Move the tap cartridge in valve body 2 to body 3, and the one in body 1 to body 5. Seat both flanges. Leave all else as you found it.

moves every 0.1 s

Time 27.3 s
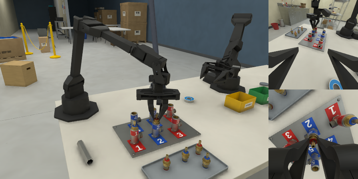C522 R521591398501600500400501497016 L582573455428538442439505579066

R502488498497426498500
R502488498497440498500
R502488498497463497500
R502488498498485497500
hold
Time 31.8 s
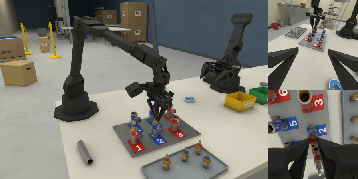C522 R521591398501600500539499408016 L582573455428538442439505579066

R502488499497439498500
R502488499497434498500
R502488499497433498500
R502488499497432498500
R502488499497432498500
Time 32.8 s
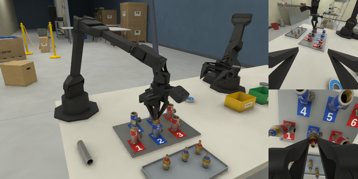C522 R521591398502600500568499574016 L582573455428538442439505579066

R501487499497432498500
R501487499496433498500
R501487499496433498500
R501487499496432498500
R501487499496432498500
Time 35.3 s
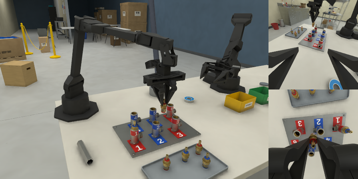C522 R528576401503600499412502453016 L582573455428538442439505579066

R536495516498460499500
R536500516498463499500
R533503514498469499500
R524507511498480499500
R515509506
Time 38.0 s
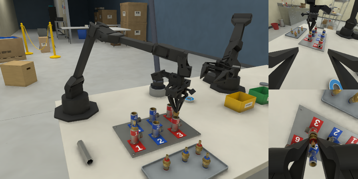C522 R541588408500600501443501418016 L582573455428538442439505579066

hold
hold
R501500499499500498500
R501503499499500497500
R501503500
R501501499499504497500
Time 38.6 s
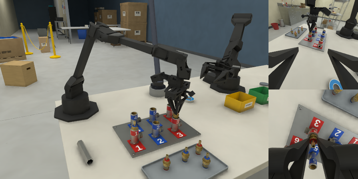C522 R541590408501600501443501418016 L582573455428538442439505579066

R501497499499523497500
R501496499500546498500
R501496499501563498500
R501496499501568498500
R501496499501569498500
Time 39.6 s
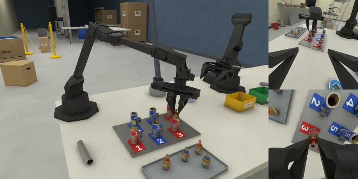C522 R541591408502600500424502565016 L582573455428538442439505579066

R501495499501569499500
R501495499502569499500
R501494499502569499500
R501494499502570499500
R501494500502570499500
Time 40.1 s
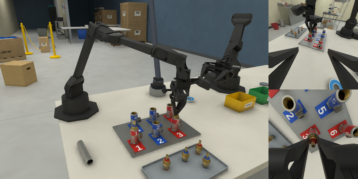C522 R541591408502600500516500599016 L582573455428538442439505579066

R501494500502570499500
R501494500502570499500
R500494500502570499500
R501493500502570498500
R501493500502569498500
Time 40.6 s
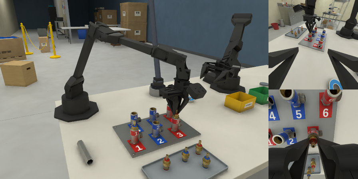C522 R541591408502600500589498545016 L582573455428538442439505579066

R501493500502569498500
R501493500502570498500
R501493500502570498500
R501493500502570498500
R501493500502570498500
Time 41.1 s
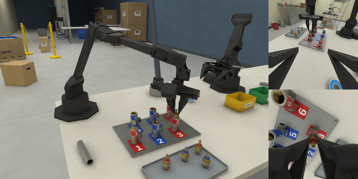C522 R541591408502600500579499438016 L582573455428538442439505579066

R501493500501570498500
R501492500501570498500
R502492500501565498500
R502492500501546498500
R502492500500524498500
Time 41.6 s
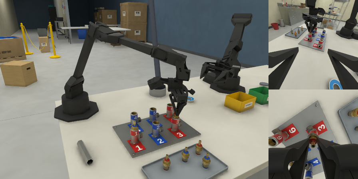C522 R541591408502600500500500400016 L582573455428538442439505579066

hold
hold
R502492500499501498512
hold
hold
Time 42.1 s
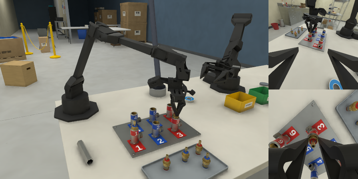C522 R541591408502600500487501401026 L582573455428538442439505579066

hold
R502492500499496498500
R502492500499476498500
R502492500498452498500
R502492500498435498500
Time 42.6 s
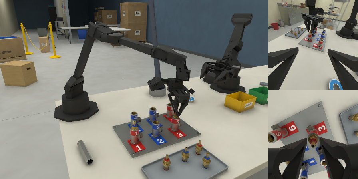C522 R541591408502600500520500402028 L582573455428538442439505579066

R502492500498429498500
R502492500498427498500
R502492499497427498500
R502492499497427498500
R502492499497427498500
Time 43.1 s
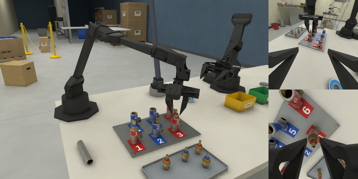C522 R541591408502600501596498472028 L582573455428538442439505579066

R502492499497427498500
R502492499497427498500
R502492499497427498500
R501492499497427498500
R501492499497427498500
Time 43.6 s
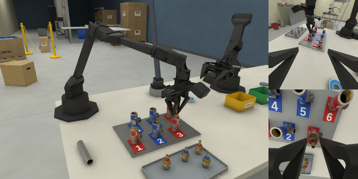C522 R541591408502600501576498565028 L582573455428538442439505579066

R501492499497428498500
R501492499497428498500
R501492499497428498500
R502492499497427498500
R502492499497427498500
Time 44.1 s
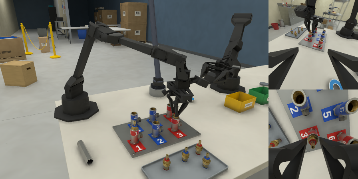C522 R541591408502600501467500595028 L582573455428538442439505579066

R502491499497427498500
R502491499497427498500
R502491499497427498500
R503491499497427498500
R503491499497427498500
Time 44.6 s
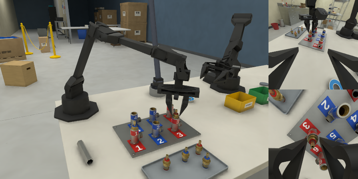C522 R541591408502600500401502515028 L582573455428538442439505579066

R503491499498432498500
R503491500498452498500
R503491500499475498500
hold
hold
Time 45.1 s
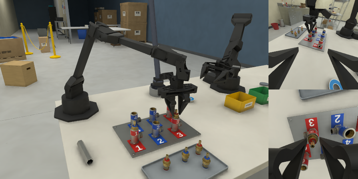C522 R541591408501600501407502463028 L582573455428538442439505579066

R503491499499499498472
hold
hold
hold
R502492498499504498500
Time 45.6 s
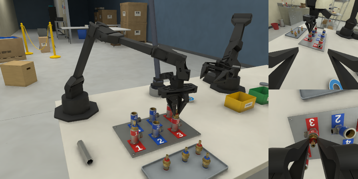C522 R541591408502600500408502462016 L582573455428538442439505579066

R502492498500524498500
R502492498501548498500
R502492498501566498500
R502492497501572498500
R501492497501573498500
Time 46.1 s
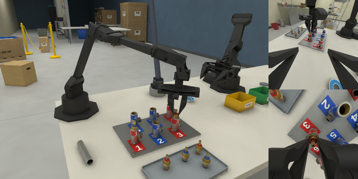C522 R541591408502600500403502526016 L582573455428538442439505579066

R501492498501573498500
R501492498501574499500
R501492498502574499500
R500492498502573499500
R500492499502573499500
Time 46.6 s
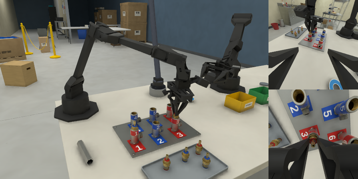C522 R542591408502600500489500599016 L582573455428538442439505579066

R500492499502573499500
R500492499502574499500
R500492500502574499500
R500492500502574499500
R501492500502573499500
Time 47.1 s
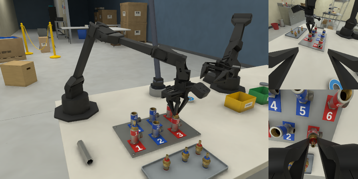C522 R541591407502600500584498555016 L582573455428538442439505579066

R501492501502573499500
R501492501502573498500
R501492501502573498500
R501492501502572498500
R502492501502573498500
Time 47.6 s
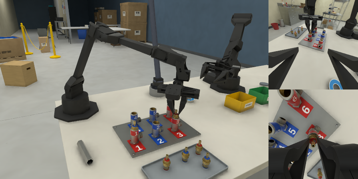C522 R541591407502600500587499451016 L582573455428538442439505579066

R502492501501573498500
R502492501501573498500
R503492500501573498500
R503492500501568498500
R503492500500548498500
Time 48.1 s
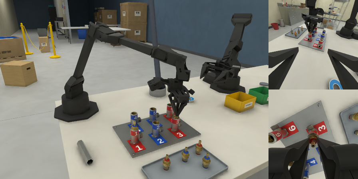C522 R541591408501600500509500400016 L582573455428538442439505579066

R503492500500525497500
hold
hold
R502491499499500498500
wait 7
R502491499499500498512
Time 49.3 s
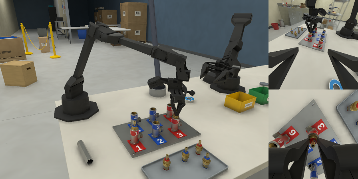C522 R541591408501600500488501401016 L582573455428538442439505579066

hold
hold
hold
hold
R503491499499486497500
R504491499498463497500
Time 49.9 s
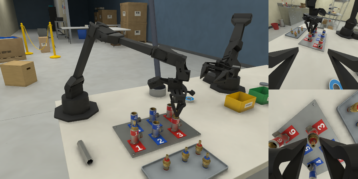C522 R541591408501600500496500400028 L582573455428538442439505579066

R504491499498441497500
R503491499497431498500
R503491500497428498500
R503491500497427498500
R503491500497427498500
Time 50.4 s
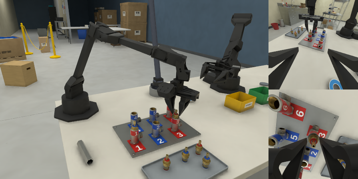C522 R541591408502600500576499435028 L582573455428538442439505579066

R503491500497426498500
R503491500497427498500
R503491500497427498500
R503491500498427498500
R503491500498427498500
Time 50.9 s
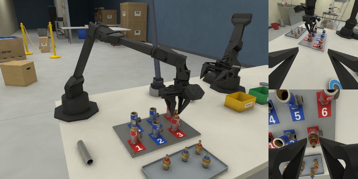C522 R541591408502600500588498548028 L582573455428538442439505579066

R504491500498427498500
R504491499497427498500
R504491499497427498500
R503492499497427498500
R503492499497427498500
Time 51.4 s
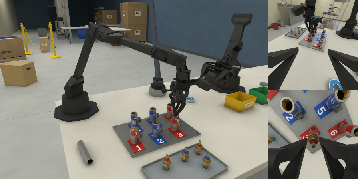C522 R541591408501600500498500600028 L582573455428538442439505579066

R503492500497427498500
R503492500497427498500
R503492500498427498500
R503492500498427498500
R504492500498427498500
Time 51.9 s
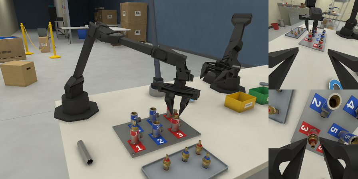C522 R541591408501600500410501544028 L582573455428538442439505579066

R504492500498427498500
R504492500497428498500
R503492500498443498500
R503492500498466498500
hold
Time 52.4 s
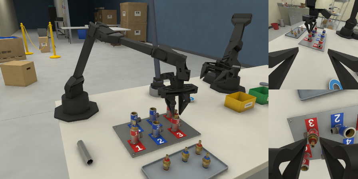C522 R541591408501600500406501465028 L582573455428538442439505579066

hold
R503492500499499498472
hold
hold
hold
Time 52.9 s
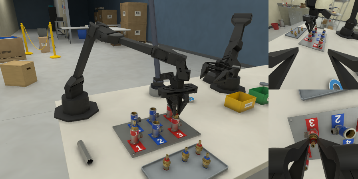C522 R541591408502600500407501463016 L582573455428538442439505579066

R503492499500505498500
R503492499500526498500
R503492499501549498500
R503492499501566498500
R502492499501572498500
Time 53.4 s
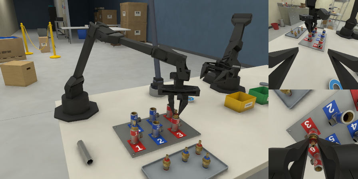C522 R541591408502600500402502517016 L582573455428538442439505579066

R502492499501573498500
R502492499501573498500
R502492499501573498500
R502493499501573498500
R502493499501573498500
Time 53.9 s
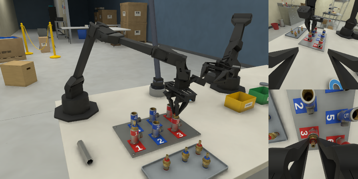C522 R541591408502600500470501595016 L582573455428538442439505579066

R502493499502573498500
R502493500502573498500
R502493500502573498500
R502493500501573498500
R502493500501573498500
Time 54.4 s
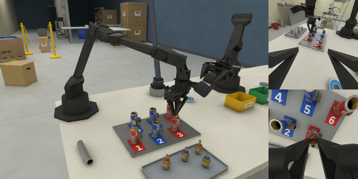C522 R541591408502600500571499571016 L582573455428538442439505579066

R502493500501574498500
R503493499501573498500
R503493499501573498500
R503494499501572498500
R503494499501573498500
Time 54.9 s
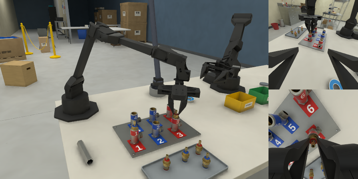C522 R541591408502600500595499470016 L582573455428538442439505579066

R503494499501573497500
R503494499501573497500
R503494499501573497500
R503494499501573497500
R503493499501568497500
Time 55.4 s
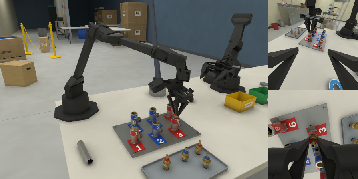C522 R541592408502600500517500401016 L582573455428538442439505579066

R503493499501547497500
hold
hold
R502491499499500498500
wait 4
R502491499499499498512
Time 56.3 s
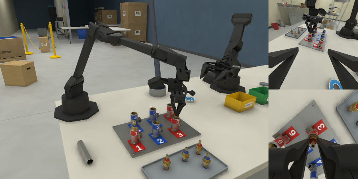C522 R541592408502600500488500401016 L582573455428538442439505579066

hold
hold
hold
R503491499499490498500
R503492500498468498500
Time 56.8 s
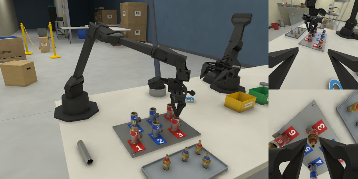C522 R541592408502600500490500400028 L582573455428538442439505579066

R503493500498446498500
R503493500497432498500
R503493500497428498500
R503493500497427498500
R503493500497427498500
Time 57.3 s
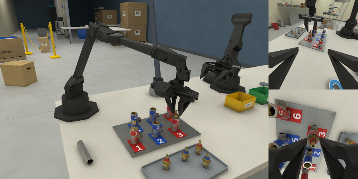C522 R541592408502600500574499432028 L582573455428538442439505579066

R502494500497427498500
R502494500497427498500
R502493500497427498500
R502492500497427498500
R502492500497427499500
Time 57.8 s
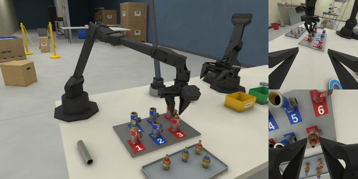C522 R541592408502600500597498524028 L582573455428538442439505579066

R502492500497427499500
R502492500497427499500
R502492500498427498500
R502492500498427498500
R502492500498427498500
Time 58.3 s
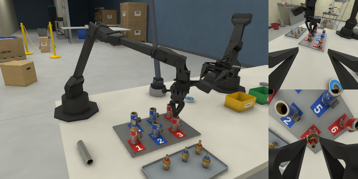C522 R541592408502600500513500599028 L582573455428538442439505579066

R502492499497427498500
R502492499497428498500
R502492499497428498500
R502492499497428498500
R502492499497427498500
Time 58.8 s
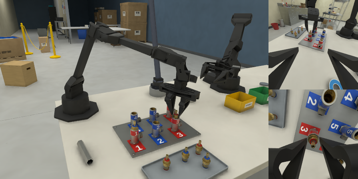C522 R541592408502600500418502557028 L582573455428538442439505579066

R502492499497427498500
R502492499497427498500
R502491499497439498500
R502491499498462498500
R502491499498483498500
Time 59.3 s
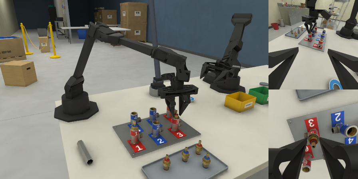C522 R541592408502600500405502470028 L582573455428538442439505579066

R502491499499495498500
hold
hold
R502491499499500498472
hold
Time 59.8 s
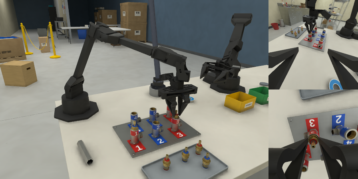C522 R541592408502600500407502462019 L582573455428538442439505579066

hold
hold
R502492500500511498500
R502492499500533498500
R502492500501556498500
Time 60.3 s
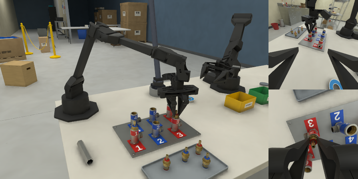C522 R541592408502600500402502482016 L582573455428538442439505579066

R502492500501569498500
R502492500501572498500
R502492499501572498500
R503492499501572498500
R503492500501573498500
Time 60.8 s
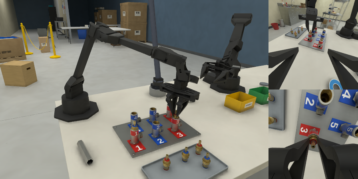C522 R541592408502600500437501578016 L582573455428538442439505579066

R502492500501573498500
R502492500501573498500
R502492500501573498500
R502492500501573498500
R503492500502573498500
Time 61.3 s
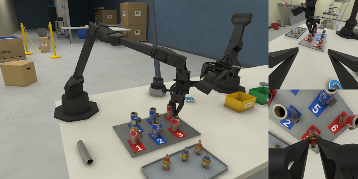C522 R541592408502600500541499591016 L582573455428538442439505579066

R502492499502573498500
R502492499502573498500
R503492500501573498500
R503492500501573498500
R503492499501573498500
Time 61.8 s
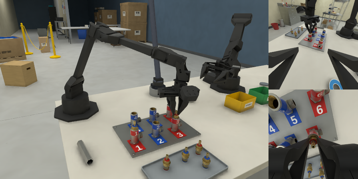C522 R541592408502600500599498517016 L582573455428538442439505579066

R503492499501573498500
R503492499501573498500
R503492499501573498500
R503492499501573498500
R503492499501573498500
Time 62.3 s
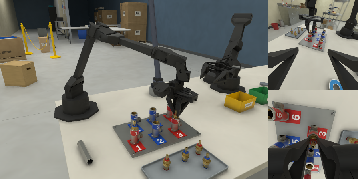C522 R541592408502600500551499414016 L582573455428538442439505579066

R503492499501573498500
R503492499501561498500
R503491499500539498500
hold
hold
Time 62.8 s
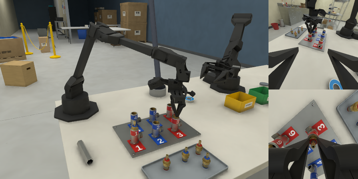C522 R541592408502600500487500401016 L582573455428538442439505579066

R503491499499501498512
hold
hold
hold
R503491499499498498500
R502491499499479498500
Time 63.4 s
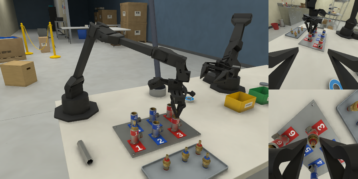C522 R541592408502600500487500401028 L582573455428538442439505579066

R502491499498456498500
R502491499498438498500
R502491499498432498500
R502491500498431498500
R502492499498431498500
